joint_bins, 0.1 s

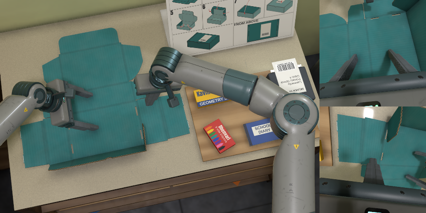R joints 94 24 -100 79 -78 73 -126, 697 -78 45, 0 21 -98, 1 98 21, 0. L joints 100 28 -122 76 -43 50 -66, 714 108 19, -1 -50 -86, -100 1 0, 100. Torso joints 585. Base. Camera 255 -6 1324, 31 -7 -95, -22 -97 0

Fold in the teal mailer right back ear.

128 123 125 115 126 134 121 0 128 128 128 128 128 128 128 199 128 128 128 128
